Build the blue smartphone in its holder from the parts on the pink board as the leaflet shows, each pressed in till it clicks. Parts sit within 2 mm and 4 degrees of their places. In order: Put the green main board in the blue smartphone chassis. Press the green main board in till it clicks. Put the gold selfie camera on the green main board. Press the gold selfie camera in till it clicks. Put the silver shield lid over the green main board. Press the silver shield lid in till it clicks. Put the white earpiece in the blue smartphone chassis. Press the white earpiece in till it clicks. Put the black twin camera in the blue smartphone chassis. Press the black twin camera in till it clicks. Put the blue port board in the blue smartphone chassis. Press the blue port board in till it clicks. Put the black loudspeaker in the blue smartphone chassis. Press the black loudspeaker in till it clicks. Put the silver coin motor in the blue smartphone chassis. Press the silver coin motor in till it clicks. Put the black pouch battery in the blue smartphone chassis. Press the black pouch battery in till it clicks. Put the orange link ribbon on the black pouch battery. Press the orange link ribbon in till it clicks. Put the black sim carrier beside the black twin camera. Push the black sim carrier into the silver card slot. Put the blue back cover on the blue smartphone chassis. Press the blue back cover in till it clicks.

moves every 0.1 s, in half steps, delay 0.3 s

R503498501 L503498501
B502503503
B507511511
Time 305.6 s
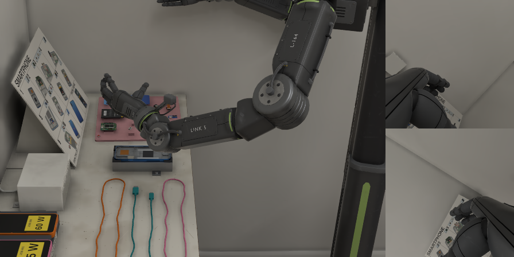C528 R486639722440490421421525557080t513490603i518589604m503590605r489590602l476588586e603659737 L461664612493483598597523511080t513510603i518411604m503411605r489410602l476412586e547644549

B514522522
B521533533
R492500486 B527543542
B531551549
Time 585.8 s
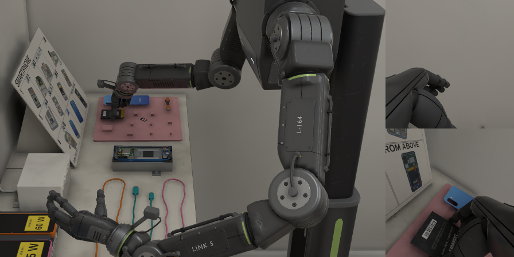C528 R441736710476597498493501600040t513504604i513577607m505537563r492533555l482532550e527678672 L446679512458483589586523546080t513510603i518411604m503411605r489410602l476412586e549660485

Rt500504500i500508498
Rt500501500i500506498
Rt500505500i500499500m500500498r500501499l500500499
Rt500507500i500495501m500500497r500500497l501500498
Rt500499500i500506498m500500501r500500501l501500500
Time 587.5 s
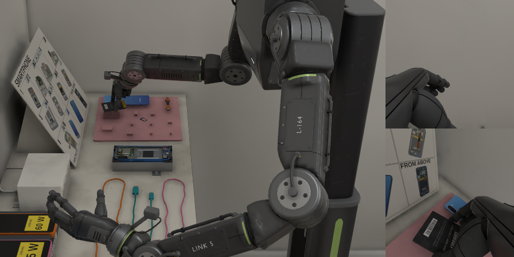C528 R444726704479597492465500594034t513511605i513578607m505537555r492534550l483534545e536677678 L446679512458483589586523546080t513510603i518411604m503411605r489410602l476412586e549660485

R520498461500446496500
R518500461500446498500
R518500461500446498500
R518500461502446498500
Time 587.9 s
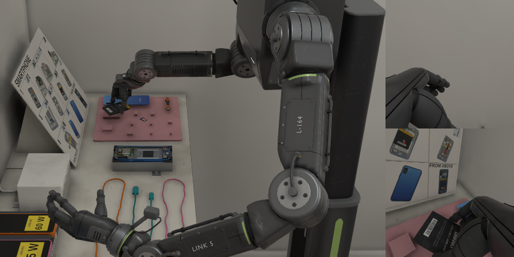C528 R447725698484598488442500581034t513511605i513578607m505538554r492535549l482535544e543673684 L446679512458483589586523546080t513510603i518411604m503411605r489410602l476412586e548660485

R520498461502446498500
R520500461502446498500
R520500461502446498500
R520500461502446498500
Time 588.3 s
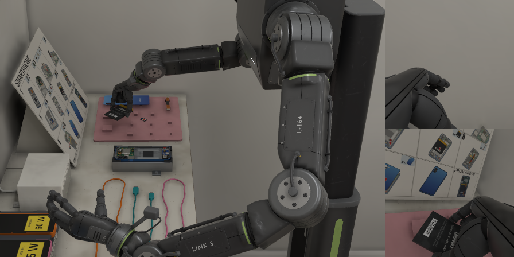C528 R449725692489598485420500561034t513511605i513578607m505538554r492535549l482535544e547668691 L446679512458483589586523546080t513510603i518411604m503411605r489410602l476412586e548660485

R520498461502446498500
R520498461502446500500
R518498461502446500500
R518500461502446500500
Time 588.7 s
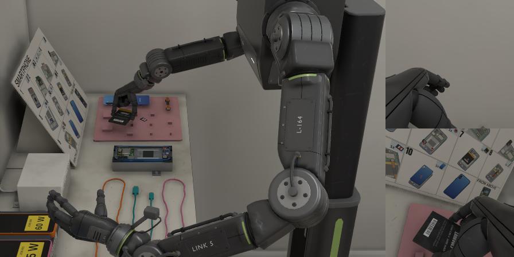C528 R453725684496599485405500531034t513511605i513578607m505538554r492535549l482535544e548661699 L446679512458483589586523546080t513510603i518411604m503411605r489410602l476412586e548660485

R520500461502446500500
R520500461502446500500
R520498461502446500500t501506499i499498500r499501499l500500499
R520498461502446500500
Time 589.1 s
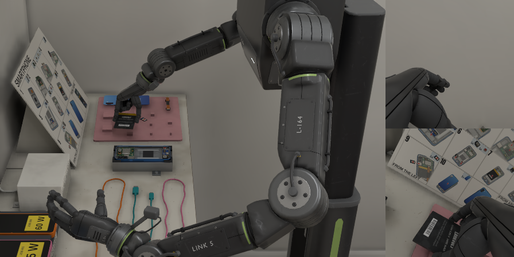C528 R456725678500599486400500501034t513511605i513578607m505538554r492535549l482535544e545653706 L446679512458483589586523546080t513510603i518411604m503411605r489410602l476412586e548660485

R520498461502446500500
R520498461502446500500
R518498463502446502500
R520498463502446502500
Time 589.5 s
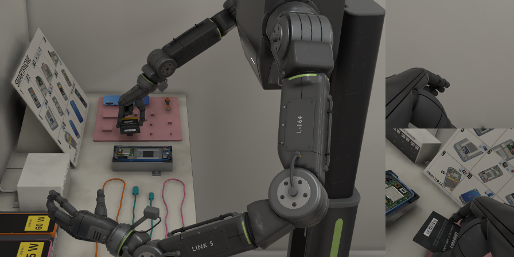C528 R459725672503599488403500474034t513511604i512578607m505538554r491535548l482535544e538645712 L446679512458483589586523546080t513510603i518411604m503411605r489410602l476412586e548660485

R520498463502446502500
R520498463502446502500
R520496461502446502500
R520496461502446504500
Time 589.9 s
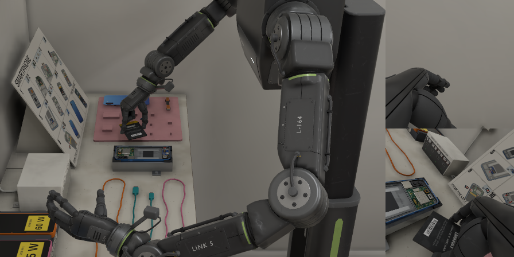C528 R462725666506599491415500447034t513511604i512578607m505538554r491535548l482535544e529638715 L445679512458483589586523546080t513510603i518411604m503411605r489410602l476412586e548660485

R520498459502446504500
R520498459502448504500
R518498459500448502500
R520498459500446502500
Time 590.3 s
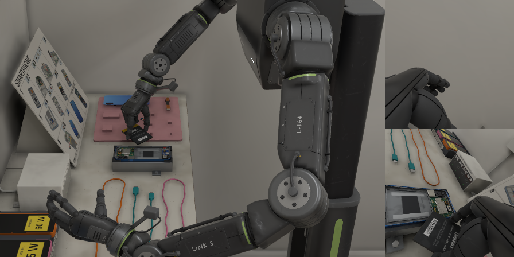C528 R465725660506600495435500424034t513511604i512578607m505538554r491535548l482535544e525638714 L445679512458483589586523546080t513510603i518411604m503411605r489410602l476412586e549660485

R520498459500446502500
R520498459500446504500
R520498461500448504500
R518498465500452504500
